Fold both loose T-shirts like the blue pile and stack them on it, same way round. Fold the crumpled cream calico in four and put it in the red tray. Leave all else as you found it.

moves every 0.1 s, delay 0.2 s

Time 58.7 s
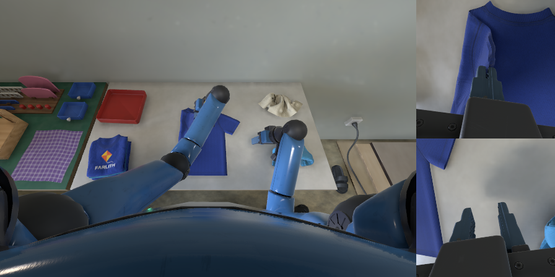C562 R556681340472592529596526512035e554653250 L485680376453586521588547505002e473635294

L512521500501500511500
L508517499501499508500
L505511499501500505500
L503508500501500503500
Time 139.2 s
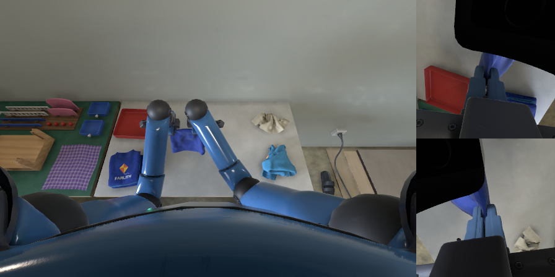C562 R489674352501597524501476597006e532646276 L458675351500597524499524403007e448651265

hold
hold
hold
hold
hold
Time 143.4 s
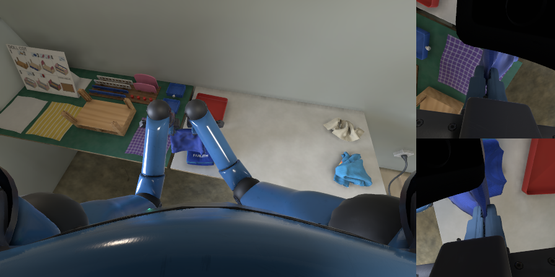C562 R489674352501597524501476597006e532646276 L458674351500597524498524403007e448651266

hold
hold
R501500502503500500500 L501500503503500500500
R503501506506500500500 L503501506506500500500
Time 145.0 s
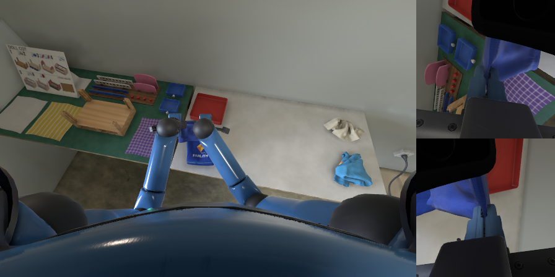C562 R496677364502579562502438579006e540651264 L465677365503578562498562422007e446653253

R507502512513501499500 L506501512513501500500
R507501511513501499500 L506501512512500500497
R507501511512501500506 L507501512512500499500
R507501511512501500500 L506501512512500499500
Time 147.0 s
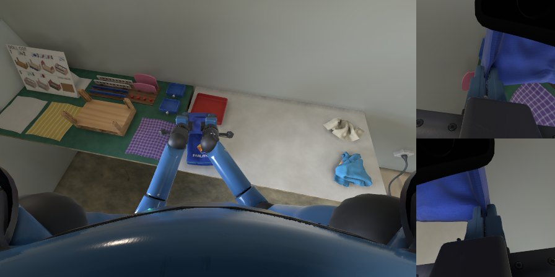C562 R503679375504547588502412547006e545652257 L471679377504547588498588453006e445653249

hold
hold
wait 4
R501501507 L500501507
R502503514501501500500 L501503514501500500500
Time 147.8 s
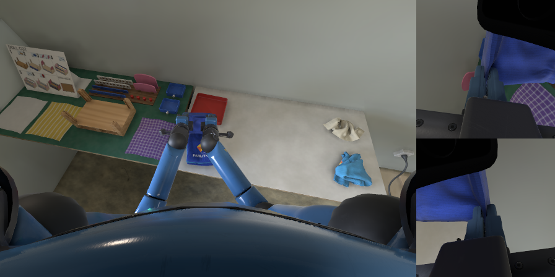C562 R503679375504547588502412547006e545652257 L471679377504547588498588453006e445653249

R502506520 L502506520
R502509522501500499500 L502509523501500500500
R502511519502500499500 L502512520501501500500
R502513514502500500500 L501513513502501500500
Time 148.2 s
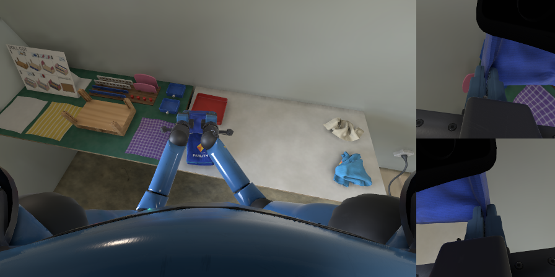C562 R503680381505546589503411546006e543652261 L472680383504546589498589454006e447653254

R501515507 L500514506
R500516500501500500500 L500517500
R500517495 L500517496
R500516492 L500516492
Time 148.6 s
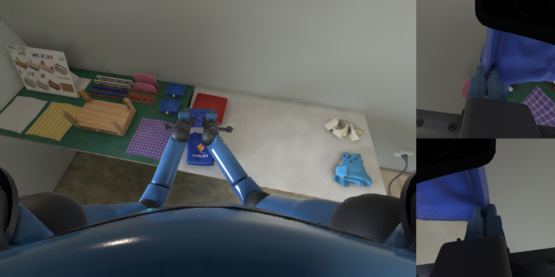C562 R504686387505545589502410545006e541650265 L472686389505544589498590456006e448652259

R500511486 L499511486
R499506481499500500500 L499505481
R499502478 L499502477499500500500
R499501475499500500500 L499502475
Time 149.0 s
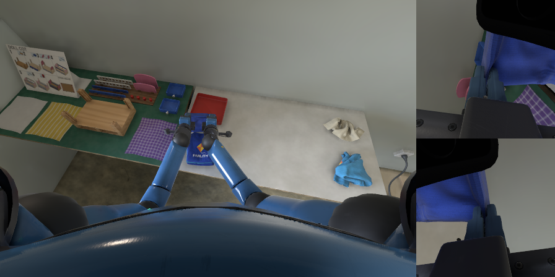C562 R504693384505544590502410544006e542651264 L472693385505544590498590456006e448653257

R499501476 L499502476499500500500
R499502478499500500500 L498502478
R500503479 L498503479499500500500
R499504479 L499504479
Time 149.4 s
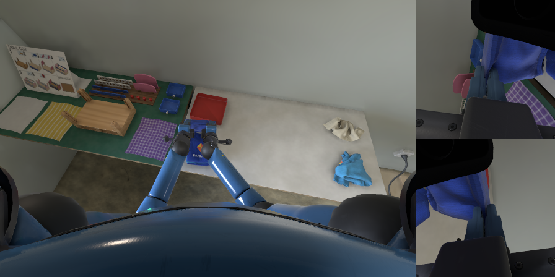C562 R504694375505546589502411545006e545652257 L472694377505545589498589455006e445653248

R499505479499500500500 L499505479498500501500
R499506479498500500500 L499506479
R500508480497500500500 L499507480498500500500
R499509481497500501500 L499510480497500500500
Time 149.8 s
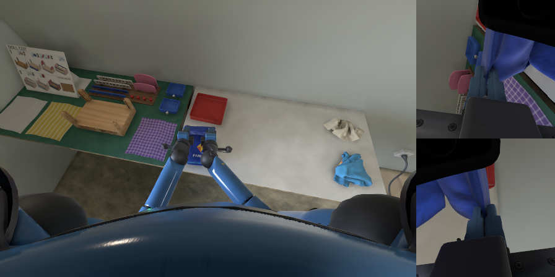C562 R503696364505547588502412547006e549653250 L471696366505548588497588452006e442653240

R499512481497500500500 L499512481497500500500
R499513482498500500500 L499513483497499500500
R500511486498500500500 L499511486
R500508490498500500500 L499508490499500500500
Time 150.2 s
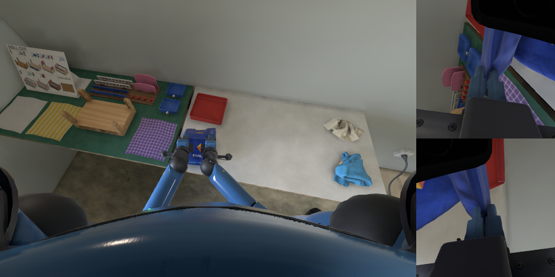C562 R502700356504551586502414551006e552653247 L471700357505551586497586449006e440652234

R500504495 L499504495
hold
L500500500
hold
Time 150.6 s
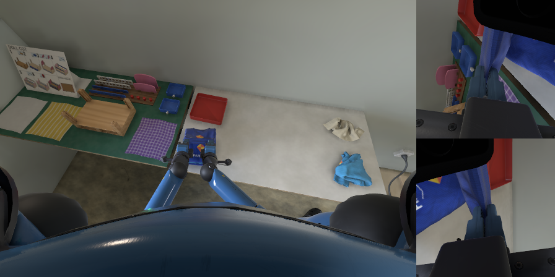C562 R502704351504553585502415553006e553653245 L470704353504553585497585447006e438652231

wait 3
R500503496499500500500 L500503496499500500500
R499508492 L499507492498500500500
R499512489498500500500 L499512488497500501500
R499515486497501500500 L499515486497500501500
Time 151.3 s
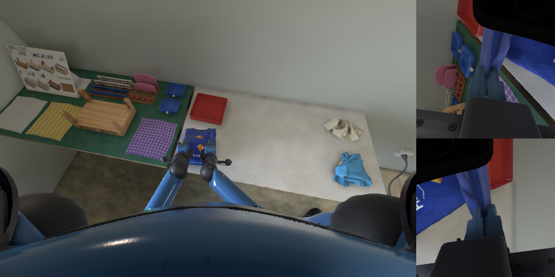C562 R502704350504553584502415553006e554653245 L471704352504553585497585447006e438652231

R499517486497501501500 L500517486497500500500
R499518487497500501500 L500518487497500500500
R499519489496500500500 L499519489496500500500
R500520490496500500500 L499520490496500500500
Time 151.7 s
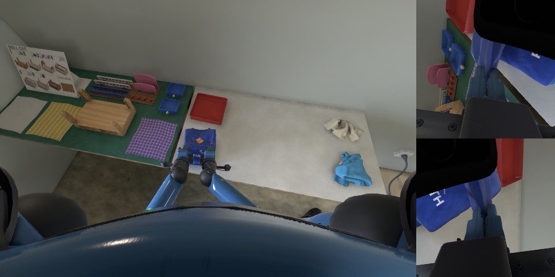C562 R502711345505556582503417556006e554653244 L470711346504557582497582443006e437651229

R500520492496500500500 L500520491496500500500
R499520492495500500500 L500520491496500500500
R499516494496500501500 L500517494496500500500
R500512496497500501500 L500512496497500500500
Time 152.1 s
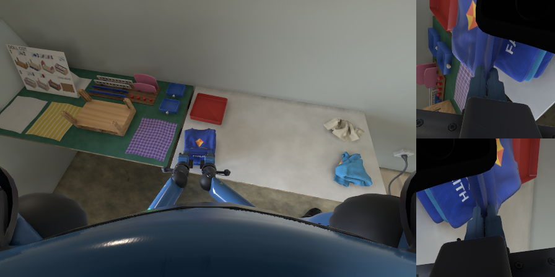C562 R502720340505561579503421561006e554653244 L470719342504561579497579439006e437651229

R500506498 L500506498
hold
hold
L499501500
